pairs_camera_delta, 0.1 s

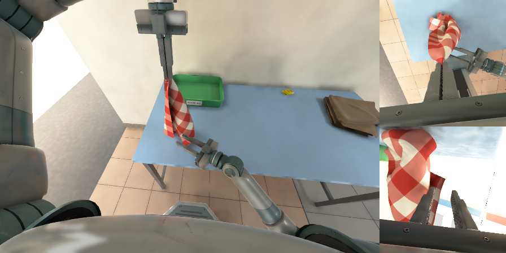R -40 68 619, -82 -37 44, -56 65 -51, 36. L -74 -177 436, -1 71 70, 99 8 -7, 2. Base. Head 5 52. Camera 649, 0 -61 -79

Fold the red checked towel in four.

R: position x=-18 y=-6 z=+9 rotation rx=-0.1 ry=+0.0 rz=+0.0 | L: position x=+0 y=+0 z=+0 grip=-2 | base forward=+0 left=+0 turn_left=+0.0
